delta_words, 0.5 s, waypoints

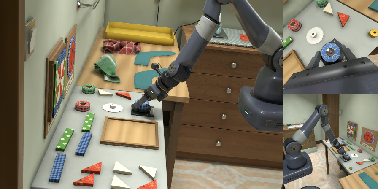R 78 696 1668, -54 77 33, 52 0 86, 70. Base. Camera 736, 4 37 93, 99 -11 0

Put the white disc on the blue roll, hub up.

R left 9 up 48 ccw 1 B500500500
